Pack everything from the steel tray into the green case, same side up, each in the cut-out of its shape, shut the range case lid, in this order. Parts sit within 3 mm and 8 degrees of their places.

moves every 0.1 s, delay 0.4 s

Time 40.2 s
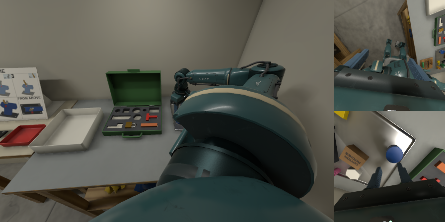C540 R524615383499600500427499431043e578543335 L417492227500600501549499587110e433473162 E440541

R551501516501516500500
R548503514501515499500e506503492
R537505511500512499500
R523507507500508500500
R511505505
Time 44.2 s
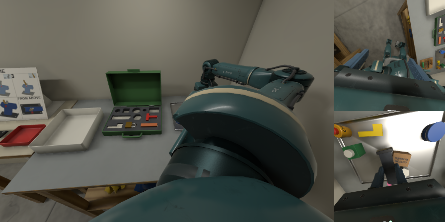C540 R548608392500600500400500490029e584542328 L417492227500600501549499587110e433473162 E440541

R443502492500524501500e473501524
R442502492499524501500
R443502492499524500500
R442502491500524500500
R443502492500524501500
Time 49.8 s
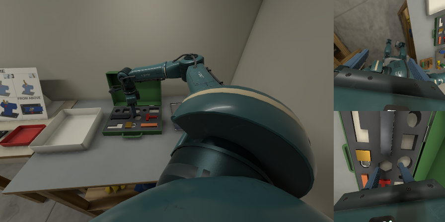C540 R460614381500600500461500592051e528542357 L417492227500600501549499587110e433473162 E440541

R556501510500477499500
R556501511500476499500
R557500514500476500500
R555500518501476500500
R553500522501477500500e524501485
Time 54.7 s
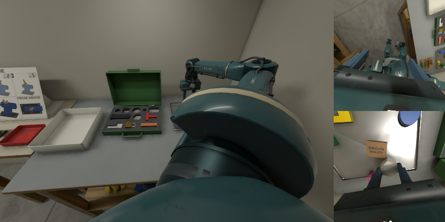C540 R531609400500600501403500477042e573541339 L417491227500600501549499587110e433473162 E440541

R456501470500474500500
R452501478500474501500
R448501486500474501500
R446501494500474500500
R446501499500474500500e454499523
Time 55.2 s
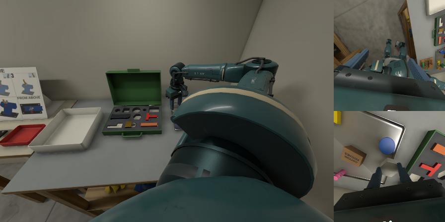C540 R509610381501600500424501435042e569541343 L417492227500600501549499587110e433473162 E440541

R445500502500474500500e452497520
R446500502500474500500e450497516
R448502502500475500500e452500512
R454504502500478501500e456499509
R467507502501484501500e467500504
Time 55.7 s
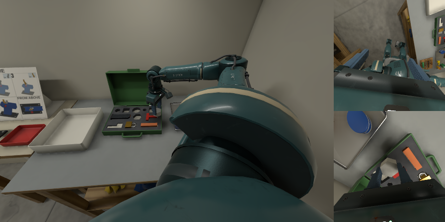C541 R481611376500600500463500407042e548542354 L417492227500600501549499587110e433473161 E440541

R481509501501491500500e481503501
R492508500500496500500
R497505501
R500502500
R501501500
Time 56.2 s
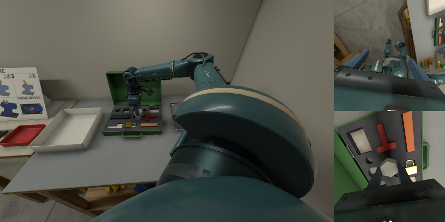C540 R459613378500600500501500400042e527542358 L417492227500600501549499587110e433473162 E440541

hold
hold
hold
R500501500
R500503500
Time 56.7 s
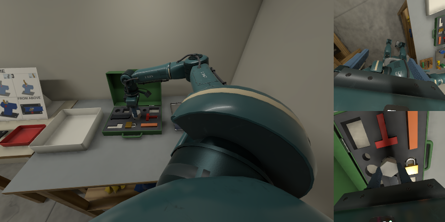C540 R457616378500600500503500400042e527542358 L417492227500600501549499587110e433473162 E440541

R500505500
R501506500
R501506500
R500506500
R499506500
R500505500
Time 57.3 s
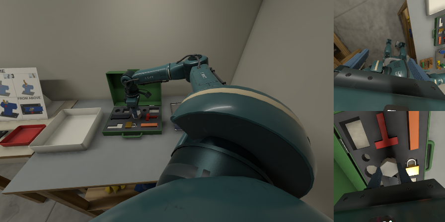C540 R457617378500600500503500400042e526543358 L417492227500600501549499587110e433473162 E440541

R500505500
R500505500
R500504500
R500502500
hold
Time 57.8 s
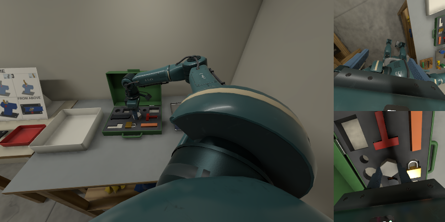C540 R457620378500600500503500400042e526544358 L417492227500600501549499587110e433473162 E440541

hold
R500500500500500500510
R500500500500500500507
hold
hold
hold
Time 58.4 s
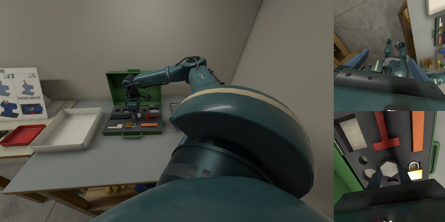C540 R457622378500600500503500400042e525544358 L417492227500600501549499587110e433473162 E440541

hold
R500498500
R500495500
R503487500
R509481500500500500503
R522482499500499500500
R535487497500498500510
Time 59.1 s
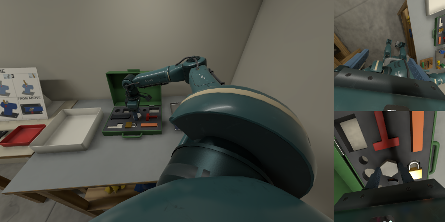C540 R457621378500600500503500400049e525544358 L417492227500600501549499587110e433473162 E440541

R548493497500497500500
R554497497500497500500
R557499496500497500500
R558499496500497500500
R558498496500496499500
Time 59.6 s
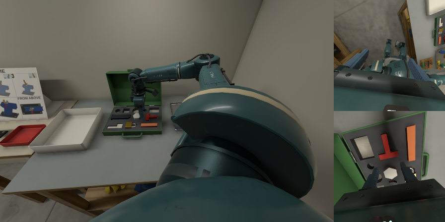C540 R471613377500600500505500400059e541542356 L417492227500600501549499587110e433473162 E440541

R557498496500496499503e545500471
R555499497500497500500e541502469
R552501497499497500500e538502469
R540503497e526501476
R527506498500499499500
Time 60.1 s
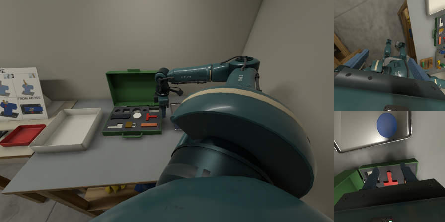C540 R498612375500600501511501401061e563541347 L417492227500600501549499587110e433473162 E440541

R513505500
R505504500
hold
hold
hold
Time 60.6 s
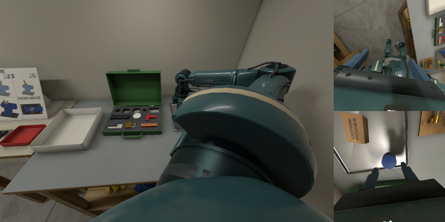C540 R520614373500600500515500401062e580542333 L417492227500600501549499587110e433473162 E440541

R499502500
R499505500
R500511500
R500516500
R500517501
R499515500500499500500
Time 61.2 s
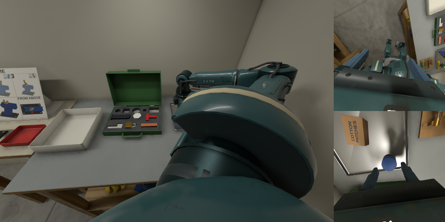C540 R520615373500600500515500401062e580542333 L417492227500600501549499587110e433473162 E440541

R500510500
R500506500
hold
hold
R500500500500500500478
